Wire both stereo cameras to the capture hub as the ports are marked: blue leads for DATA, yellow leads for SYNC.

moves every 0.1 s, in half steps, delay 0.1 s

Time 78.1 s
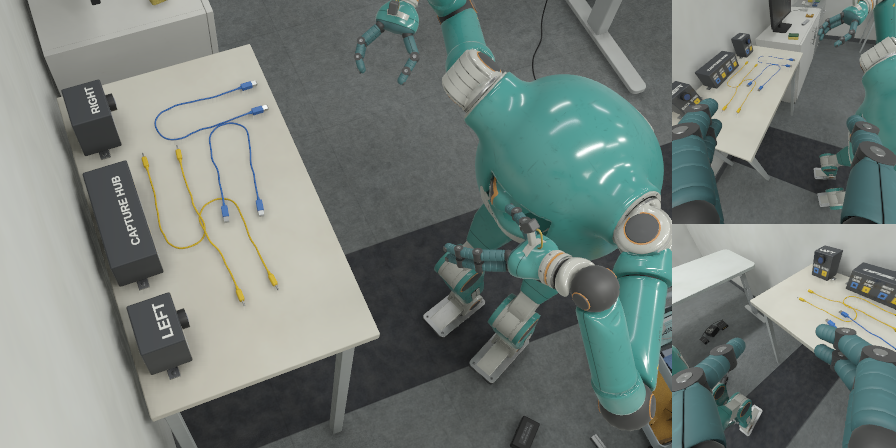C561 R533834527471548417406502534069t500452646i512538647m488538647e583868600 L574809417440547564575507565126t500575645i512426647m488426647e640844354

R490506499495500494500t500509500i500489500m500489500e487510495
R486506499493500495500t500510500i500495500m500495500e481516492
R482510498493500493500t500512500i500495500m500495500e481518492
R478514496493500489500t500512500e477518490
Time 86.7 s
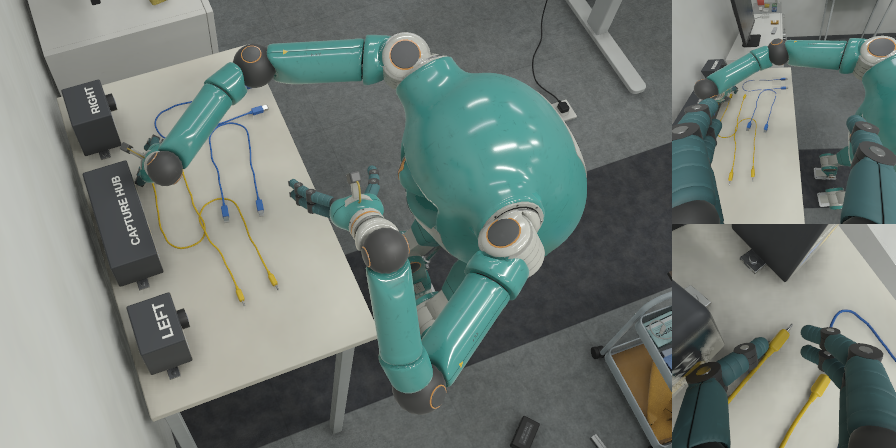C561 R404897505465575556540458581032t500476645i512525647m488525647e466843535 L509809441466547581593507535126t500575645i512426647m488426647e549844359

R532490515t500497501
R523476510500504500500e500478520
R512466501501514506500e498468496
R505466493499526512500e495470472
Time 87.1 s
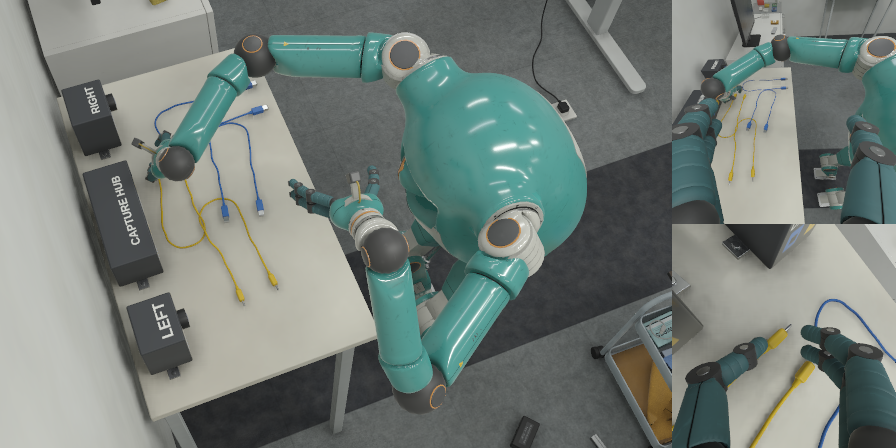C561 R410895508465575556541458581034t500474646i512525647m488525647e466841541 L509809441466547581593507535126t500575645i512426647m488426647e549844359

R500478484498536518500t500501500e498476456
R498490482500544522500e500480440
R498496482500546522500e501486434
R498496482498544522500e504490437
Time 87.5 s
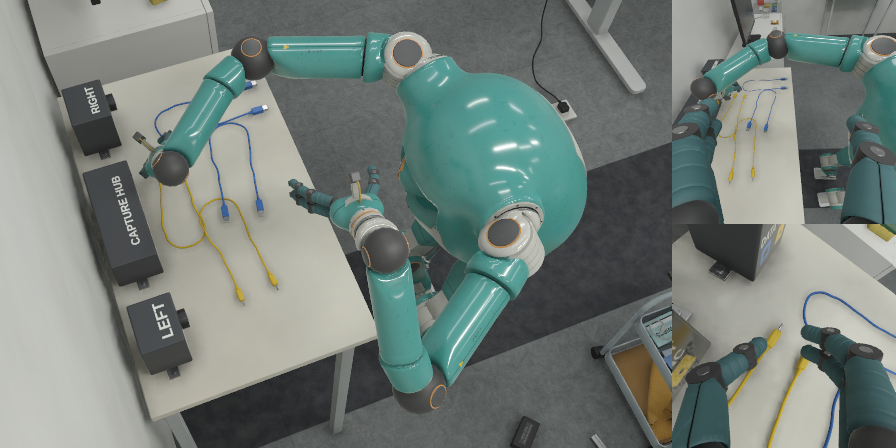C561 R410890505472571564566466567034t500474646i512525647m488525647e465836532 L509809441466547581593507535126t500575645i512426647m488426647e549844359

R499498486498536518500e505492447
R499498492499524512500e504492461
R500500496501512508500e502496478
hold
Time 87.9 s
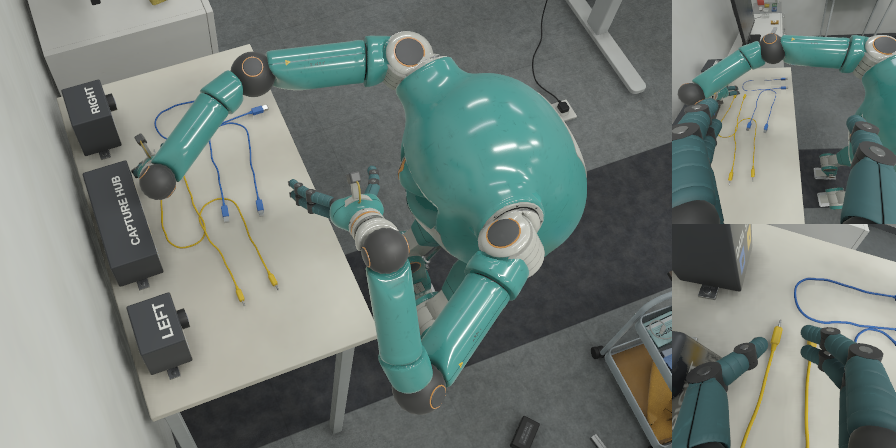C561 R410889502481568570585476547034t500474646i512525647m488525647e466834520 L509809441466547581593507535126t500575645i512426647m488426647e549844359

hold
hold
R491514513498500498500t500505500i500496500m500496500
R482528524t500506500i500495500m500495500
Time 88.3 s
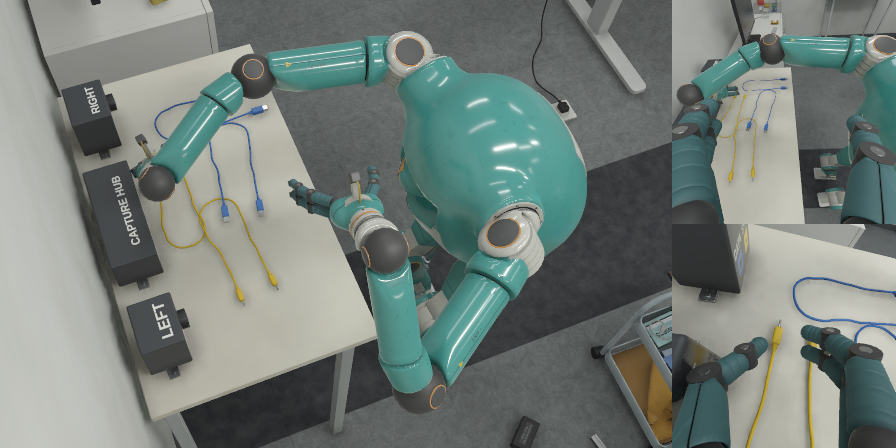C561 R410889502481568571586478545034t500474646i512525647m488525647e466834519 L509809441466547581593507535126t500575645i512426647m488426647e549844359

R484532522
R493528509t500506500i500495500m500495500
R496528502t500506500i500495500m500495500
R498524502i500495500m500495500
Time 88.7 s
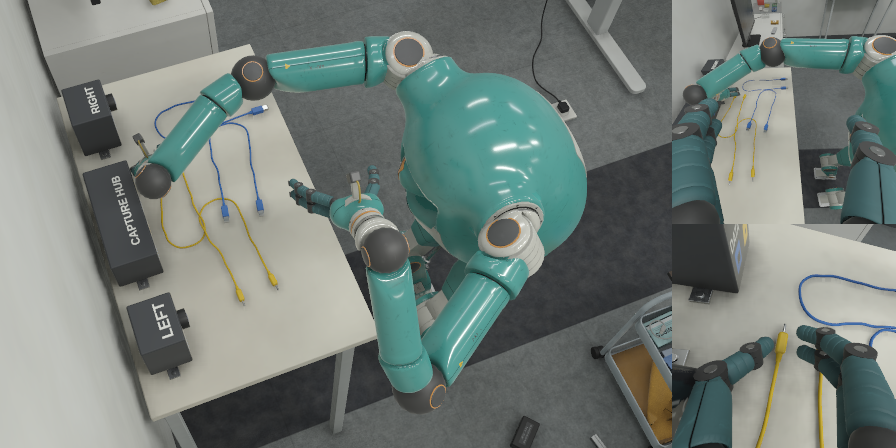C561 R408895506481569570586477545022t500481646i512520647m488520647e466837520 L509809441466547581593507535126t500575645i512426647m488426647e549844359

R500514502t500506500i500495500m500495500
R500506500t500506500i500495500m500495500
Rt500506500i500495500m500495500
Rt500506500i500495500m500495500
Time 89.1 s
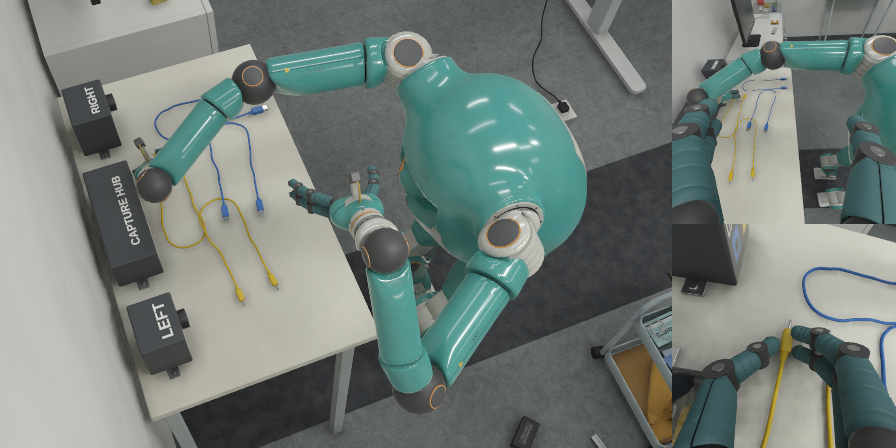C561 R407899506481569570586477545010t500488646i512514647m488515647e466839519 L509809441466547581593507535126t500575645i512426647m488426647e549844359

R500504500t500500499i500495500m500499499
Ri500495500m500499499
Rt500499499i500495500
R500502500t500501500i500499500
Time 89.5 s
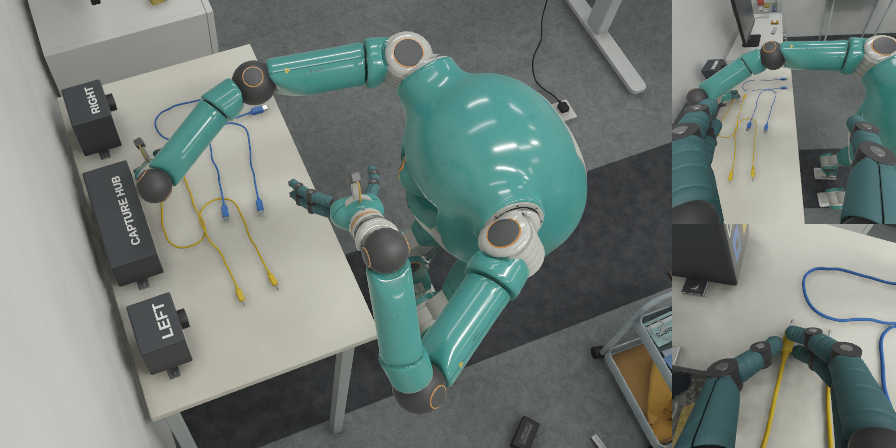C561 R407899506481569570586477545006t500490646i512509647m488515647e466839519 L509809441466547581593507535126t500575645i512426647m488426647e549844359

Rt500515493i500491495m500488496
Rt500528484i500481489m500478490
Rt500534476i500475484m500469484
Rt500530478i500480487m500468483
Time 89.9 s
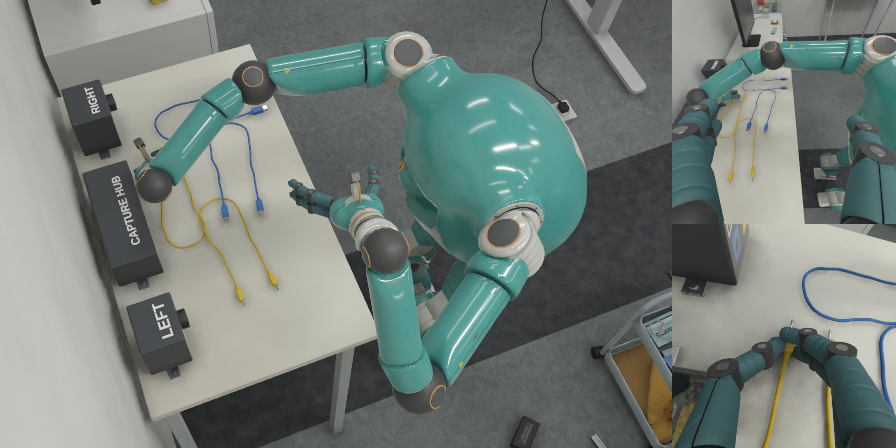C561 R407899506481569570586477545000t500494644i512502644m488516647e466839519 L509809441466547581593507535126t500575645i512426647m488426647e549844359

R500498500t500528480i500482489
R502482500500494500500
R502464500500486498500t500525483i500485491m500468484
R506454497502474498500t500521488i500489494m500473487
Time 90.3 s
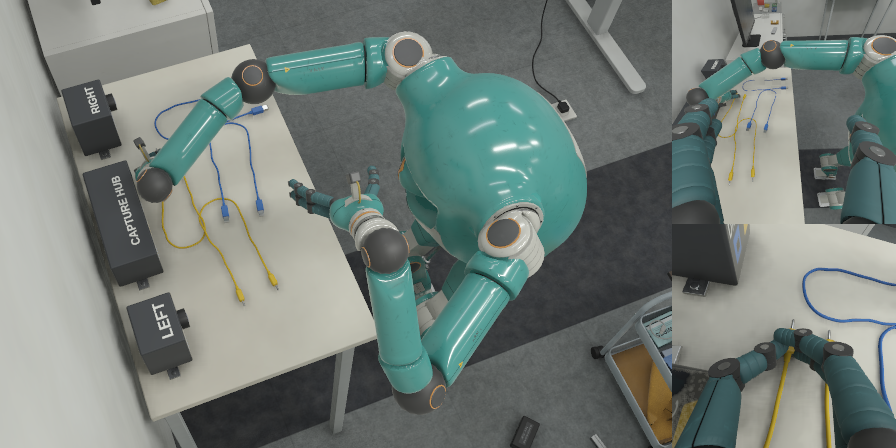C561 R407897506480569570585477547000t500496643i512498642m488516647e466838521 L509809441466547581593507535126t500575645i512426647m488426647e549844359

R510456495502464498500t500515492i500493497m500477490
R513470491504456496500t500510496i500497499m500481493
R517486488506452495500
R519494486506448495500t500511494m500482492
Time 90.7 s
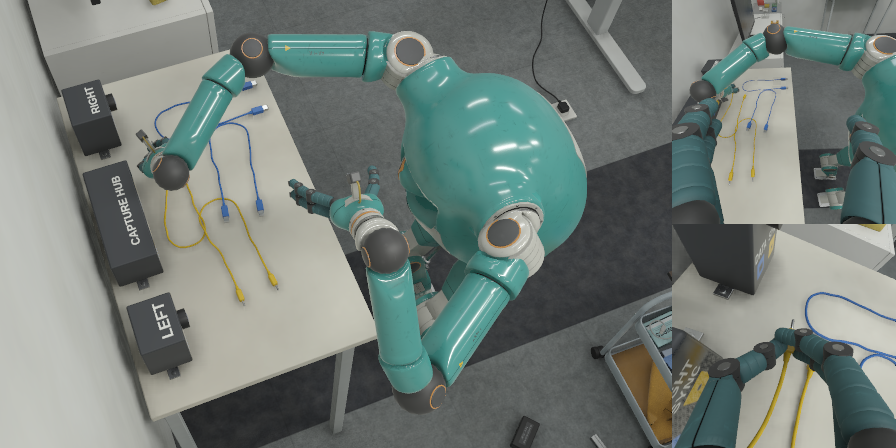C561 R409888505464568564570475567000t500495644i512499643m488516647e465829531 L509809441466547581593507535126t500575645i512426647m488426647e549844359

R519496488504448496500t500515492i500494496m500480491
R519496488504448496500
R519496488506448495500
R515496486506448495500t500513494i500495498m500481492
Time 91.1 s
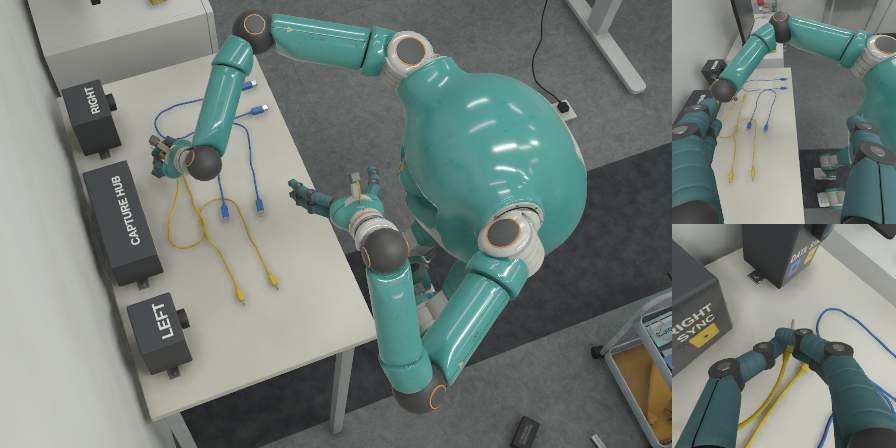C561 R413887502443567547538470588000t500494644i512499643m488515647e466824543 L509809441466547581593507535126t500575645i512426647m488426647e549844359

R513498487506448495500
R511500487506448497500
R509500487506448499500
R505502485506448499500
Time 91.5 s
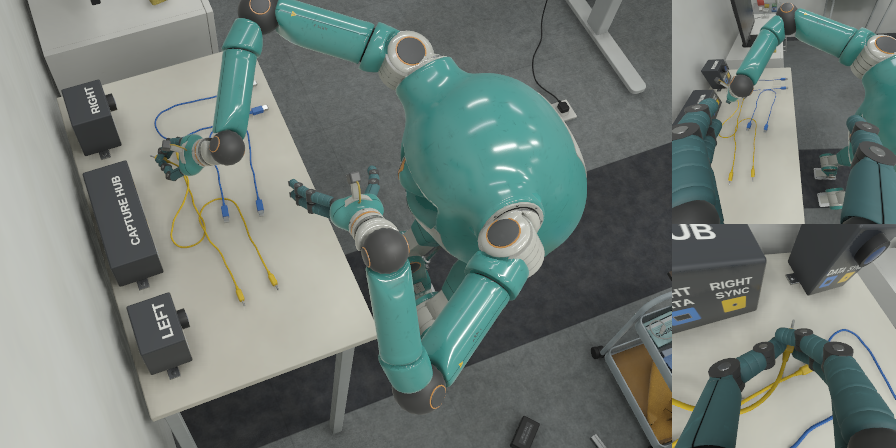C561 R415887498430567525500465594000t500494645i512500643m488515647e469821554 L509809441466547581593507535126t500575645i512426647m488426647e549844359

R503504486504448500500e517490547
R501504486504448500500e521488546
R499504486506450499500
R493514487506458499500
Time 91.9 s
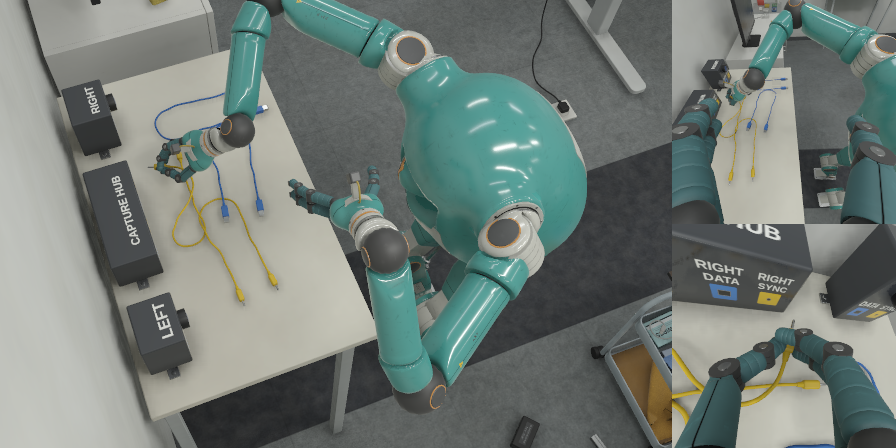C561 R416887494425566498464462585000t500494645i512499643m488515647e473819564 L509809441466547581593507535126t500575645i512426647m488426647e549844359

R484522486502470502500
R478528486500482500500
R479528490500494500500
R487518493
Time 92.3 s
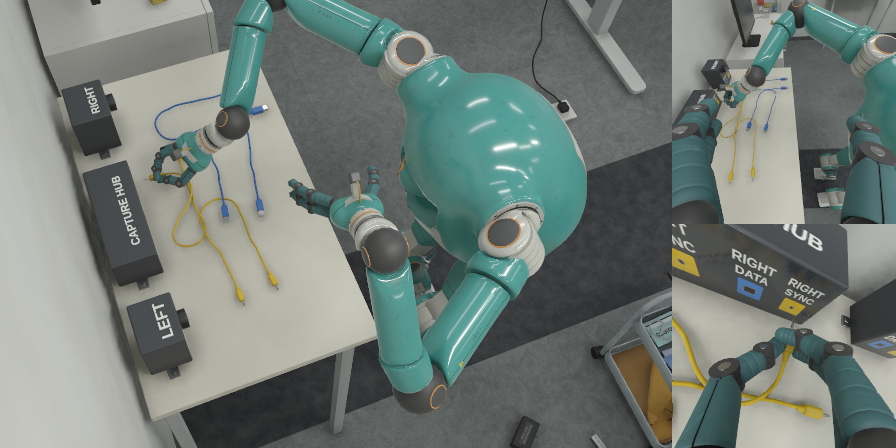C561 R413891491428567482444459573000t500494645i512499643m488515647e474821567 L509809441466547581593507535126t500575645i512426647m488426647e549844359

hold
hold
hold
R496492498500500498500
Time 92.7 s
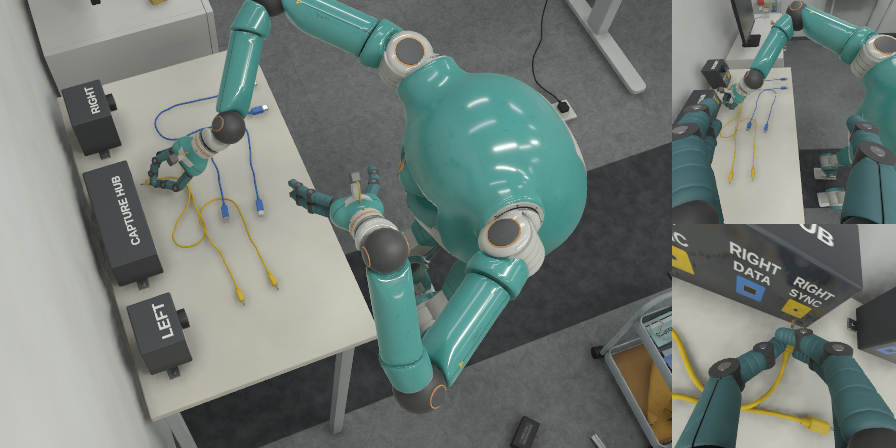C561 R411894490427566482444459573000t500494645i512499643m488515647e473822566 L509809441466547581593507535126t500575645i512426647m488426647e549844359

R493486495502498496500
R489488493
R489496493
R487500493
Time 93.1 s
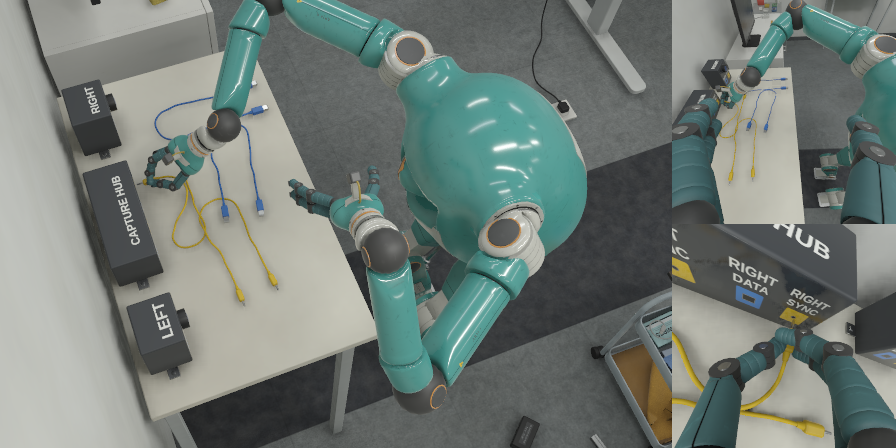C561 R409892489429568482443460572000t500494645i512499643m488515647e473821565 L509809441466547581593507535126t500575645i512426647m488426647e549844359

R485500493
R485500493
R483500494t500516492i500492496m500478490
R483502494t500519489i500490494m500475488
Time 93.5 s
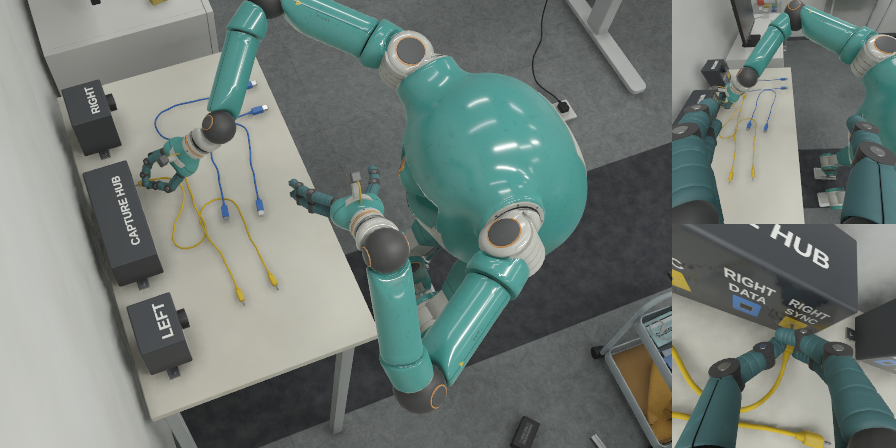C561 R407892488429568482443460572000t500494645i512499643m488515647e472822564 L509809441466547581593507535126t500575645i512426647m488426647e549844359

Rt500523486i500487492m500473486
R485500495t500526484i500485491m500470484
R483500496t500528481i500484489m500468482
R483500496t500529480i500483489m500467481
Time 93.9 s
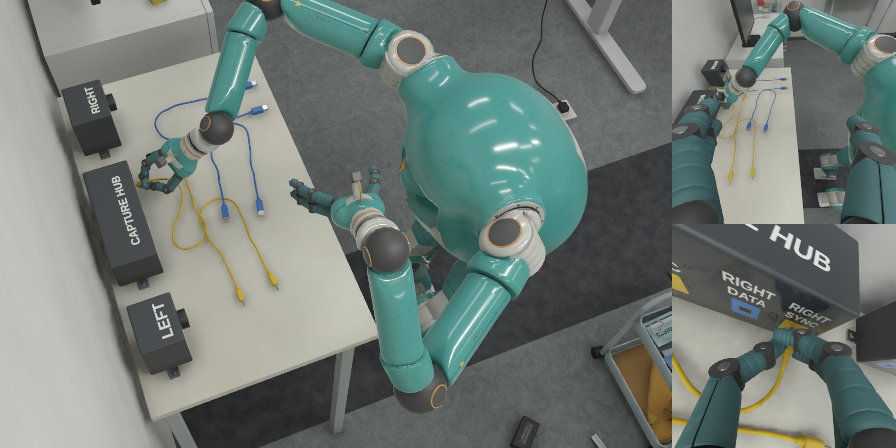C561 R406892487429568482443460572000t500495644i512497642m488515646e472822563 L509809441466547581593507535126t500575645i512426647m488426647e549844359

R481500496
R479500494
R483502494
R483500496t500531478m500469485
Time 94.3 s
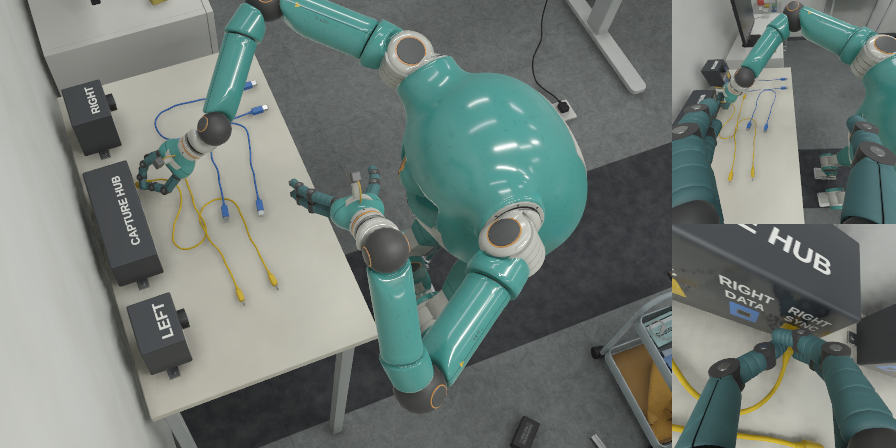C561 R405892487429569482443460572000t500495643i512496642m488515646e471822562 L509809441466547581593507535126t500575645i512426647m488426647e549844359

hold
R490500499e500492496
R496498500e502490502
R496500500e500500500
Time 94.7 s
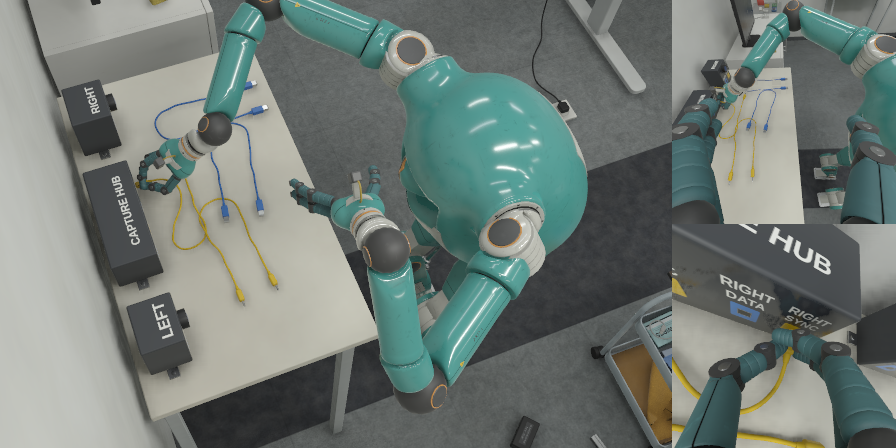C561 R406892487429568482443460572000t500496643i512496642m488515647e471821562 L509809441466547581593507535126t500575645i512426647m488426647e549844359

hold
R496498500
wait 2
R498500502
R500500502t500524485i500488493m500475489
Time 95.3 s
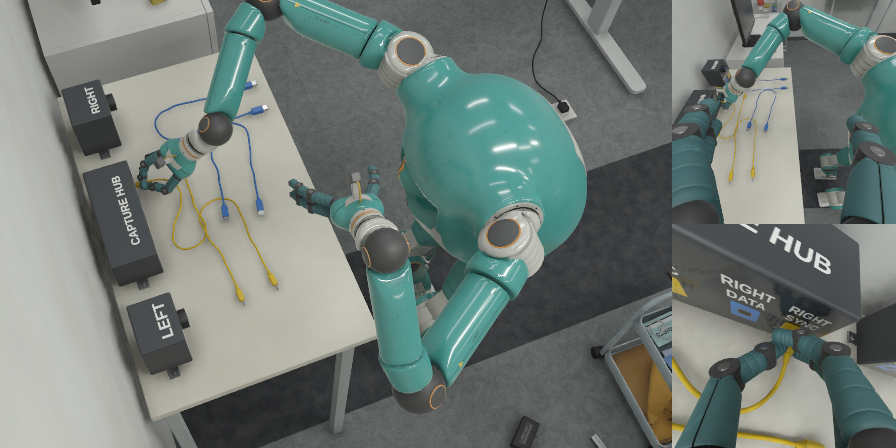C561 R406892487429568482443460572000t500496643i512496642m488516647e471821562 L509809441466547581593507535126t500575645i512426647m488426647e548844359

R500500504t500509496i500496498m500491497
R499500506t500499500i500501500m500501500
R497500506t500498500i500502500m500502500
R497498506t500498499i500502499m500503500
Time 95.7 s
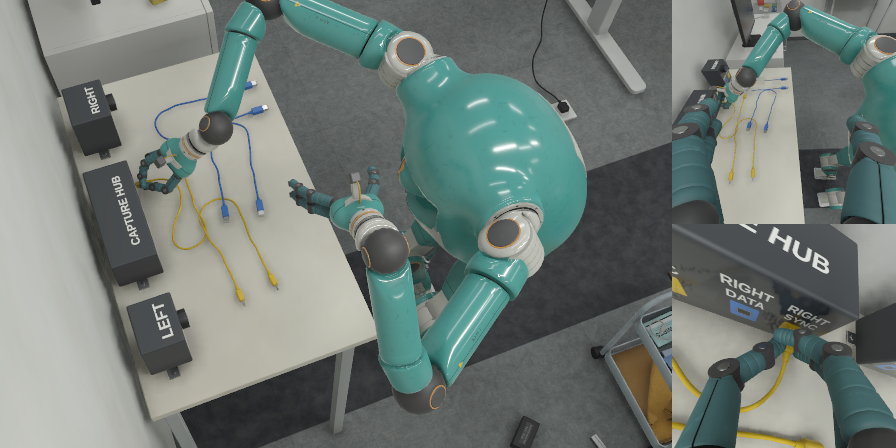C561 R406892487429568481443460572000t500493644i512498643m488517647e472821562 L509809441466547581593507535126t500575645i512426647m488426647e548844359

R497498506t500497499i500504500m500504500
R499494506t500488500i500517502m500509499
R511480509t500486501i500519504m500505500
R527464511500502500500t500490501i500513504m500499500
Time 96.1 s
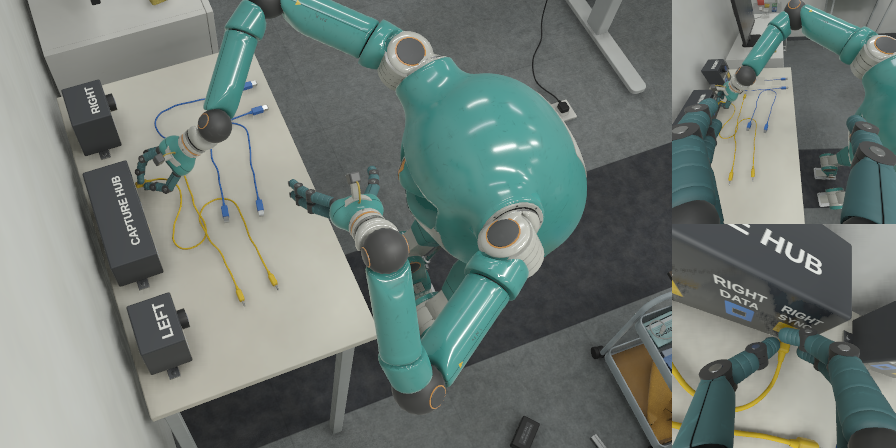C561 R405891489429568482443460572013t500485644i512507643m488522647e472821563 L509809441466547581593507535126t500575645i512426647m488426647e548844359

R538452516498512500500t500491501i500514503m500503500
R540454520496524500500t500495500m500502499
R530474517496540500500t500497500
R516494514494552499500m500501500e481496456
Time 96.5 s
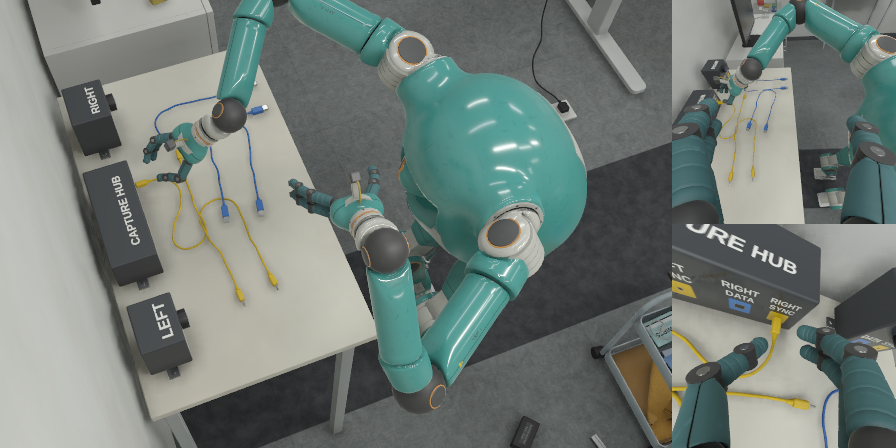C561 R413881493427567490453461580032t500474645i512522647m488525647e475817568 L509809441466547581593507535126t500575645i512426647m488426647e548844359

R509506511494554499500e478498446
R509506511494556501500
R509508513494556499500
R507504513494556501500
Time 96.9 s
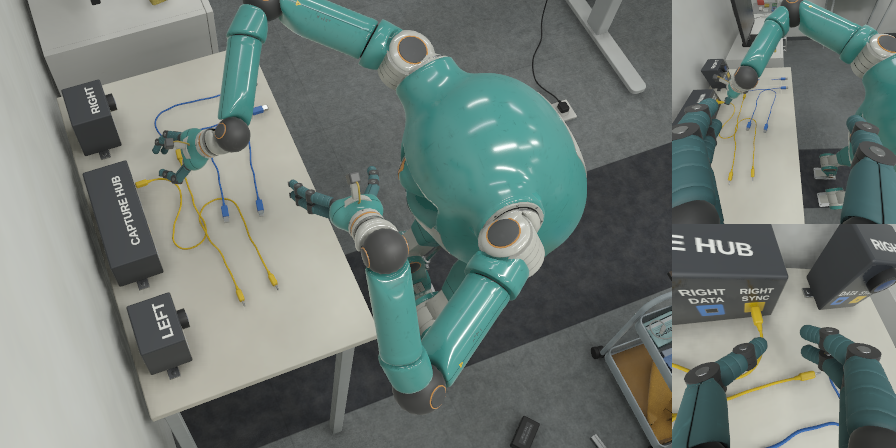C561 R416882496429568517490466593034t500474645i512524647m488525647e471817557 L509809441466547581593507535126t500575645i512426647m488426647e549844359

R507508513494556501500
R507508511494556501500
R507508511494556503500
R507510513494556503500
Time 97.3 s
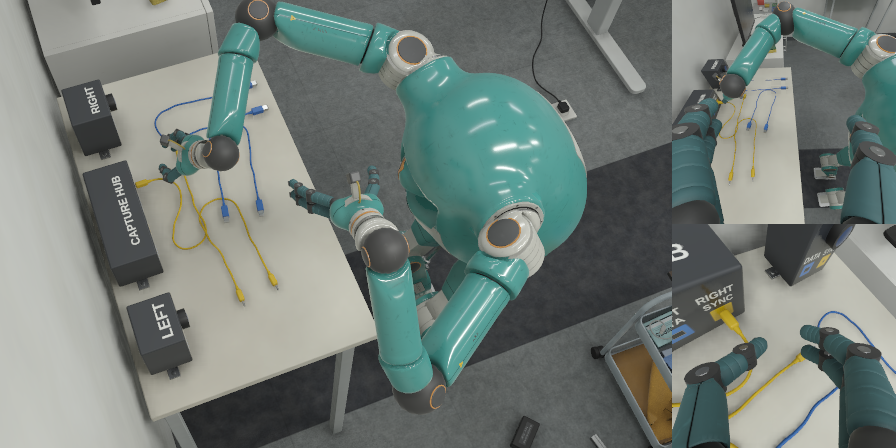C561 R418883500441569542531470591034t500474645i512524647m488525647e468820547 L509809441466547581593507535126t500575645i512426647m488426647e549844359

R508512515496554502500
R508512515496554504500e496504456
R506514516496554504500e499488452
R505510514494552505500e499490456
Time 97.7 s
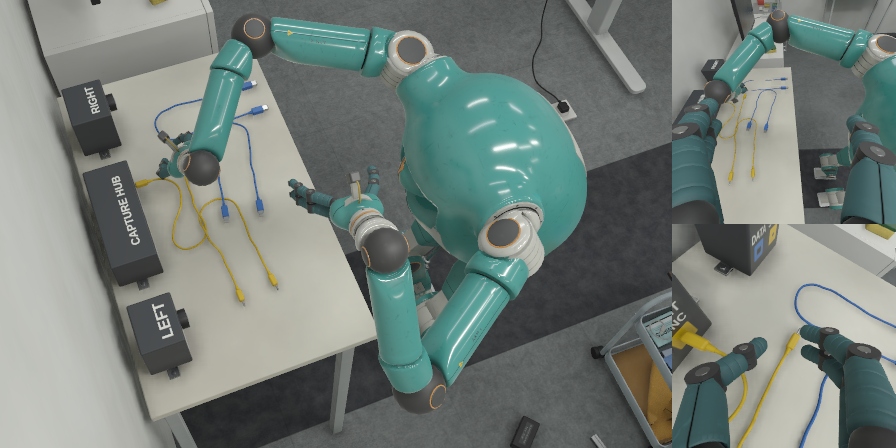C561 R420886504462569561566474571034t500474645i512524647m488525647e466823537 L509809441466547581593507535126t500575645i512426647m488426647e549844359

R505508510496542504500e501496466
R503506508498530502500e501496474
R501504506498516500500e501496486
hold
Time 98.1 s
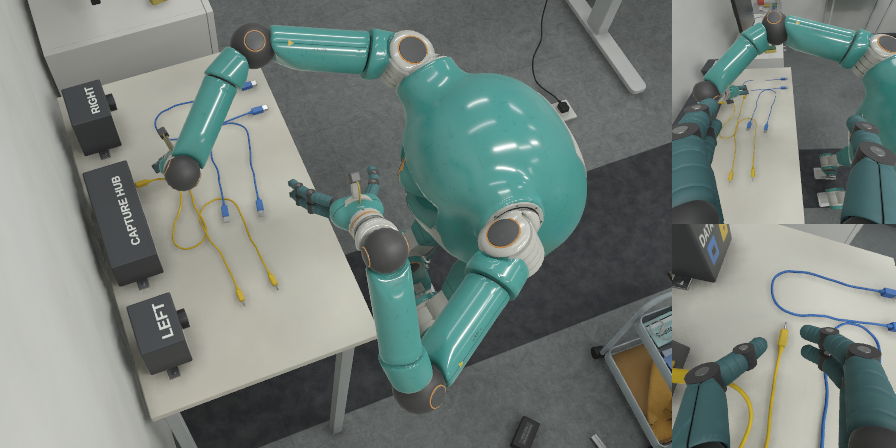C561 R421888506479570568584478549034t500474645i512524647m488525647e466821529 L509809441466547581593507535126t500575645i512426647m488426647e549844359

hold
R500500500
R500502502t500503500i500495500m500496500
R499516510500498502500t500504500i500494500m500495500
R498532520t500504500m500495500
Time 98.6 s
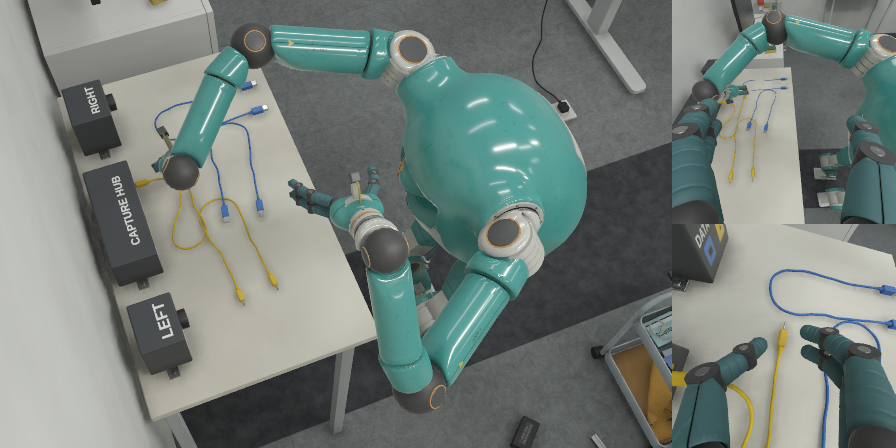C561 R421888506479571568584478549033t500474645i512524647m488525647e466821529 L509809441466547581593507535126t500575645i512426647m488426647e549844359

R498534518500498500500t500504501m500496500
R499530510500498500500t500506498i500494498m500494498
R500528502t500502500i500496500m500497500
R500524500t500505500i500495500m500495500
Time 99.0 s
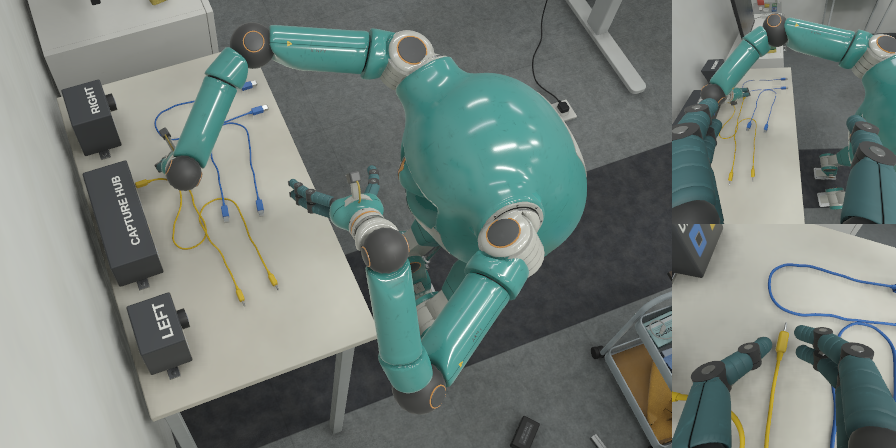C561 R421895510478570568584478550022t500480645i512518647m488519646e466824531 L509809441466547581593507535126t500575645i512426647m488426647e549844359

R500514500t500503501i500496501
R500506500t500504500i500495500m500496500
Rt500505500i500495500m500495500
Ri500494500
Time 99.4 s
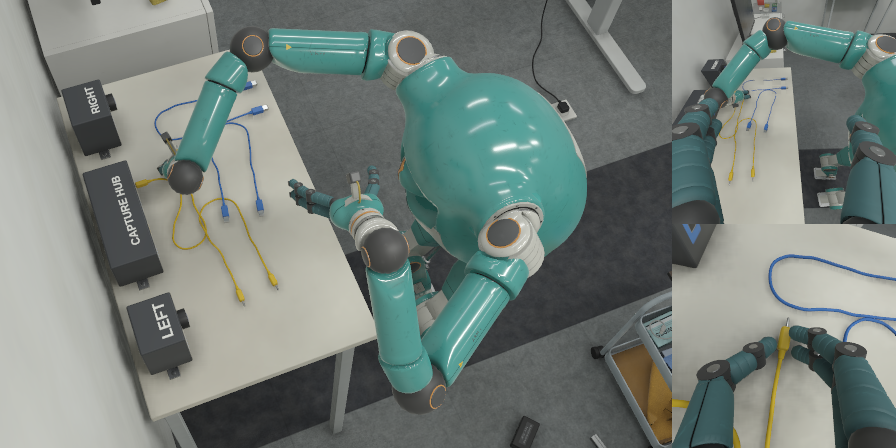C561 R421898510478570568584478550012t500484645i512512647m488514646e466826531 L509809441466547581593507535126t500575645i512426647m488426647e549844359

Rt500504500i500495500m500495500
Rt500505500i500494500m500494500
Rt500510495i500492496m500490496
Rt500523487i500483490m500479490
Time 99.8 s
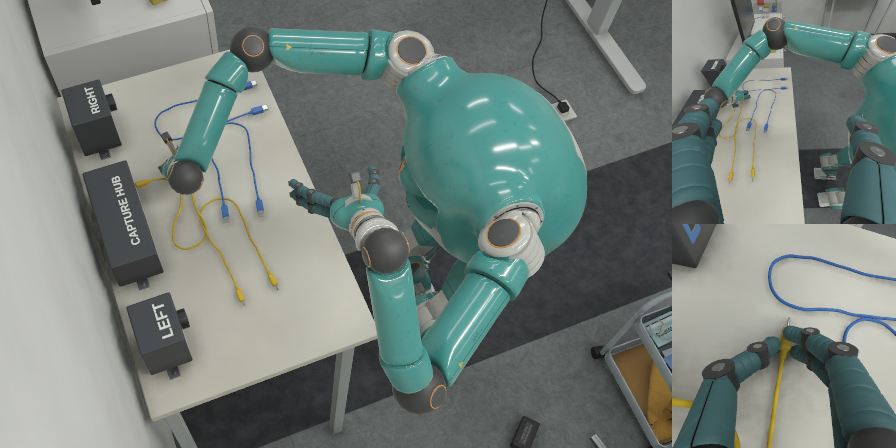C561 R421898509478570568584478550005t500488646i512506647m488513648e466826531 L509809441466547581593507535126t500575645i512426647m488426647e549844359

Rt500532477i500476484m500470482
Rt500530479i500480487m500469482
Rt500529481i500482489m500467481
Rt500527482i500484490
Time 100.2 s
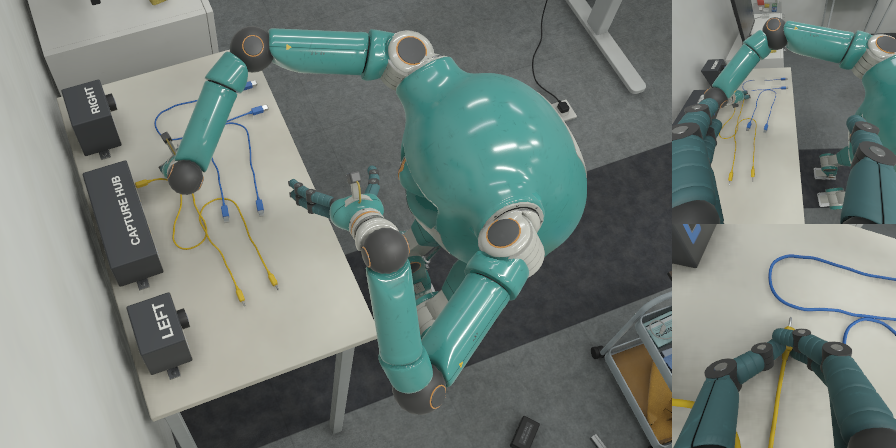C561 R421898509478570568584478550000t500494642i512497641m488514647e466826531 L509809441466547581593507535126t500575645i512426647m488426647e549844359

R500498500
R500482500500494500500
R498464502502486500500t500525484i500486491m500468482
R495454509502476498500t500520489i500490494m500472485
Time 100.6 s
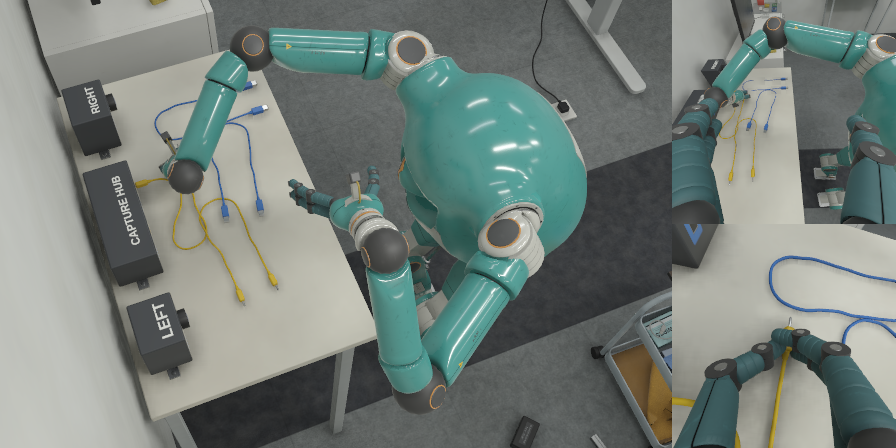C561 R421897509477570567583478552000t500494642i512496641m488514647e466825531 L509809441466547581593507535126t500575645i512426647m488426647e549844359

R490454517502468498500t500515493i500494497m500476488
R483470530504458498500t500509496i500498499m500481491
R476486539506452495500t500510496
R472490541506448495500t500511495
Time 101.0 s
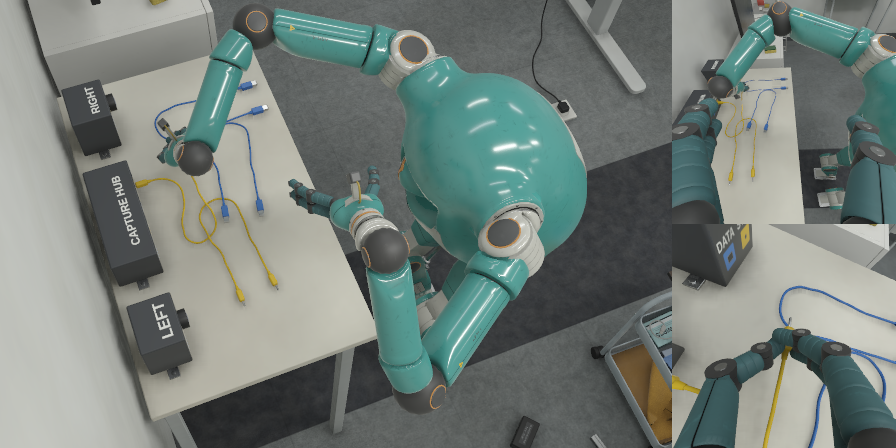C561 R418888513462569561568476570000t500492644i512497642m488513647e467817541 L509809441466547581593507535126t500575645i512426647m488426647e549844359

R472490541506448495500
R474494543506448495500e526484576
R472494541504448498500e532484579
R472494541504450498500
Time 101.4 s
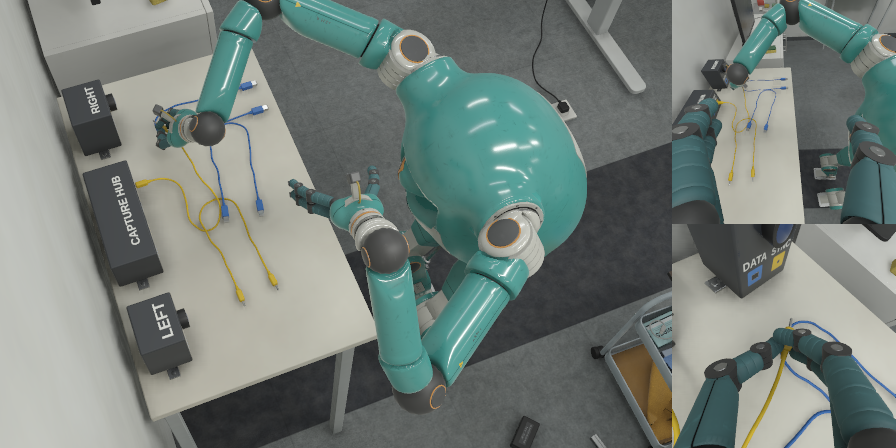C561 R411886522443569545535470589000t500491644i512498642m488513647e472813558 L509809441466547581593507535126t500575645i512426647m488426647e549844359

R474496543506448497500
R474498541506448499500
R472500541506448499500
R474500541506448499500
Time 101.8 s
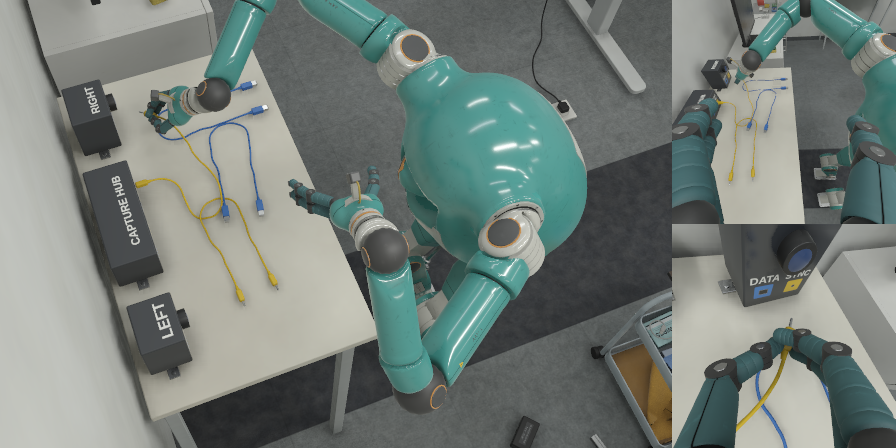C561 R404885530430568522497467594000t500491644i512498642m488513647e480812575 L509809441466547581593507535126t500575645i512426647m488426647e549844359

R474502541506448499500
R472504539506448501500
R472506537506450501500
R473514527504460502500t500516492i500494497m500479490
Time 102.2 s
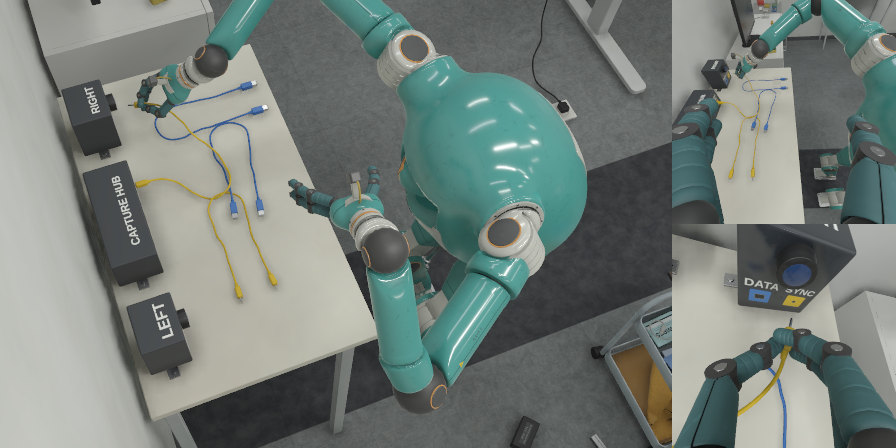C561 R398886538427568497461462584000t500491644i512498642m488513647e490814588 L509809441466547581593507535126t500575645i512426647m488426647e549844359

R469520513502472502500t500512494i500497498m500482491
R470526501502484500500
R477528494t500512495
R487516493
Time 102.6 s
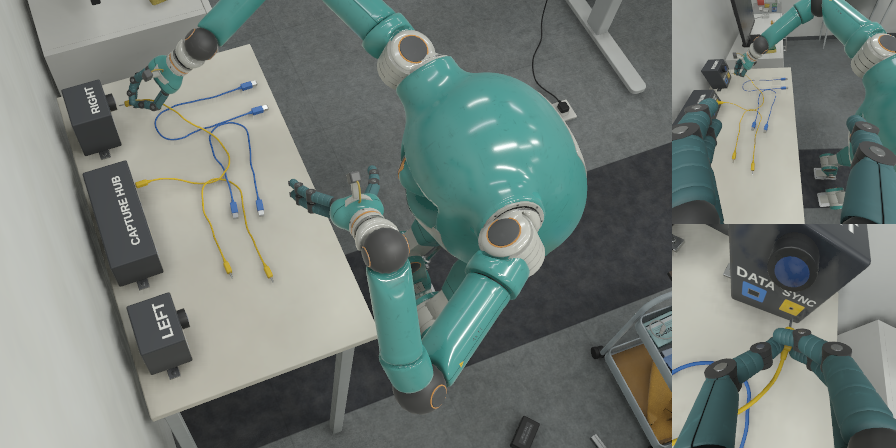C561 R392890542429568482444460573000t500491644i512498642m488513647e490815588 L509809441466547581593507535126t500575645i512426647m488426647e549844359

R496504496
hold
hold
R498500500500496502500
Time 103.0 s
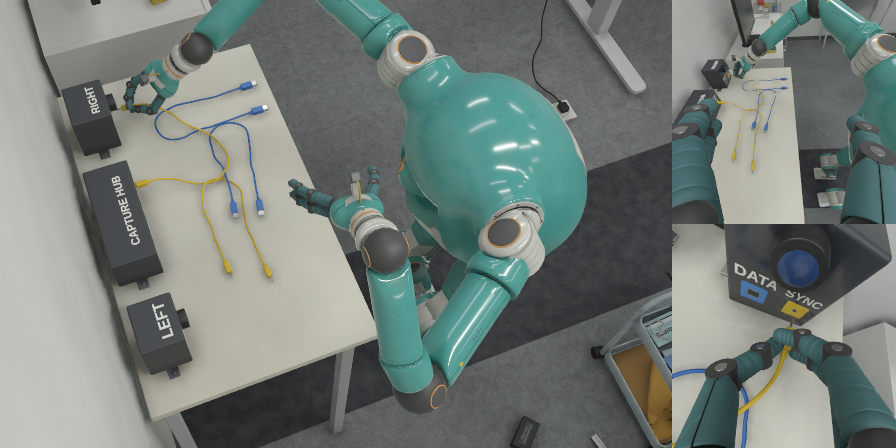C561 R390892541429568482444460573000t500491645i512498642m488513646e488816586 L509809441466547581593507535126t500575645i512426647m488426647e549844359

R494498501498492502500
R490498501498494502500
R490498497500496502500
R489502495
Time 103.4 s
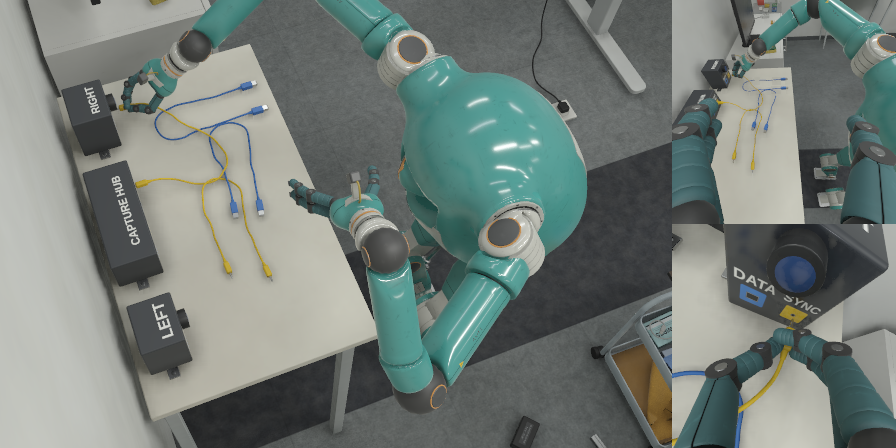C561 R388892541429567478441460570000t500491645i512498642m488513646e488816586 L509809441466547581593507535126t500575645i512426647m488426647e549844359

R487500495
R487502495
R485500495
R485500493t500514493i500495498m500481491
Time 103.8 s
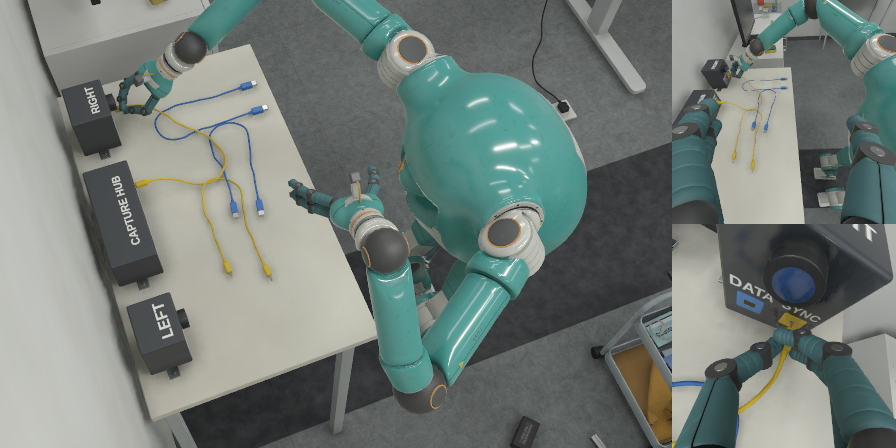C561 R386892539429567478441460570000t500491645i512498642m488512646e486816584 L509809441466547581593507535126t500575645i512426647m488426647e549844359

R485500493t500518490i500492496m500478489
R487500493t500521488i500490494m500475488
R489500493t500524486i500488493m500473486
R487500493t500527483i500486491m500470484
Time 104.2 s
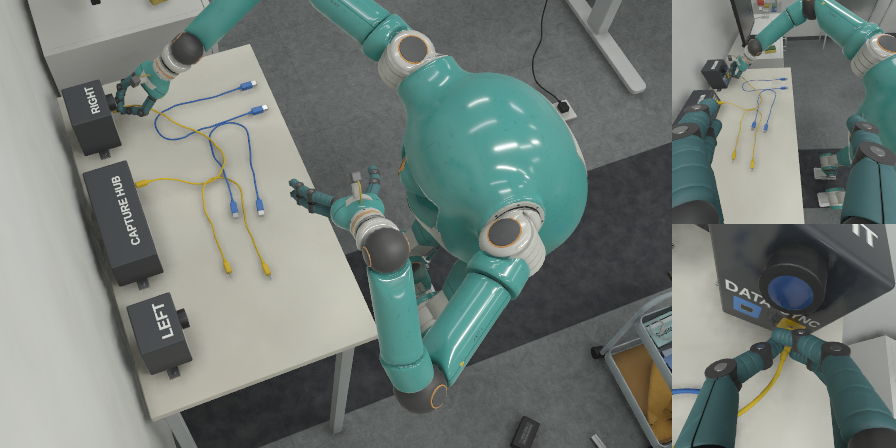C561 R384892539429567479441460570000t500492644i512496642m488512646e484817582 L509809441466547581593507535126t500575645i512426647m488426647e549844359

Rt500529480i500484489m500468481
R489500495i500485490
R487500493t500529481m500467481
R485500493
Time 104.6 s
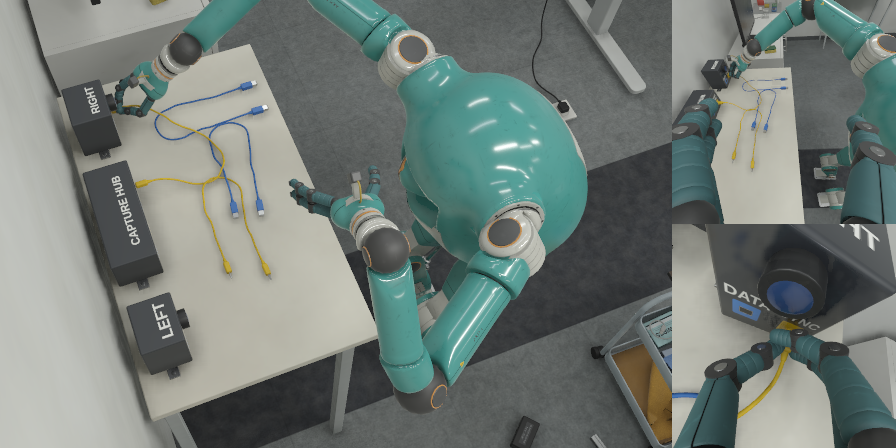C561 R384892538429567479441460570000t500493643i512494641m488512646e484817582 L509809441466547581593507535126t500575645i512426647m488426647e549844359

R483500492
Rt500530479m500470485
hold
R491500495
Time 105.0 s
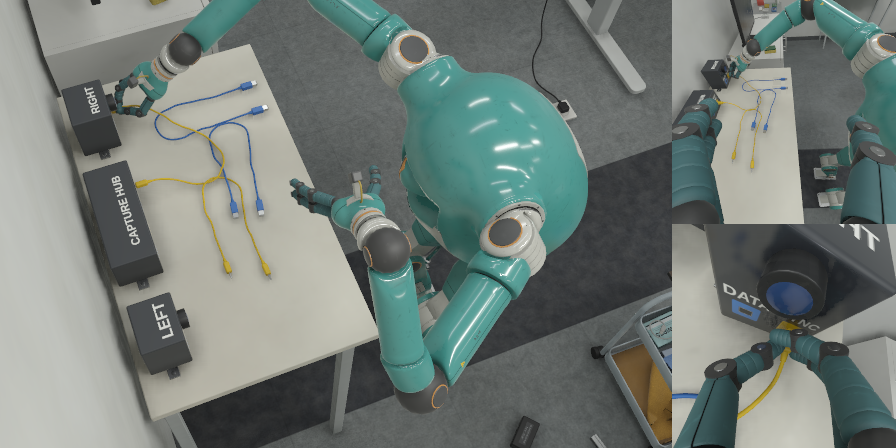C561 R384892538429567479441460570000t500493643i512494641m488512646e483817581 L510809441466547581593507535126t500575645i512426647m488426647e549844359

R496500498
R496500498
R496500496
hold
